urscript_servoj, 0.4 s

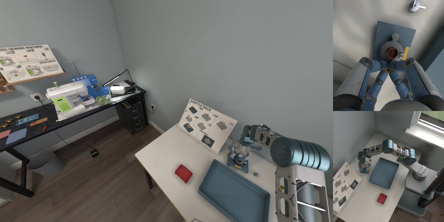R joints 16 -40 49 82 0 50 -137, 642 143 817, 0 0 -100, -95 32 0, 12, tips 0 -15 157, 15 0 157, 0 16 157, -16 0 157. Torso joints 580. Base. Camera 4 221 1564, 58 53 -62, 67 -74 0
servoj([0.2848, -0.7051, 0.8528, 1.4229, -0.0036, 0.8650, -2.3942])
rq_move(236)
set_thumb([0.000, -0.015, 0.157])
set_index([0.015, 0.000, 0.157])
set_middle([0.000, 0.016, 0.157])
set_ring([-0.016, 0.000, 0.157])
set_torso([0.580])
set_base([0.000, 0.000, 0.0000])

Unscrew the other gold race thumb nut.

servoj([0.2966, -0.7214, 0.8584, 1.4090, -0.0016, 0.8759, -2.6127])
rq_move(225)
set_thumb([0.000, -0.020, 0.157])
set_index([0.019, 0.000, 0.158])
set_middle([0.000, 0.020, 0.157])
set_ring([-0.021, 0.000, 0.157])
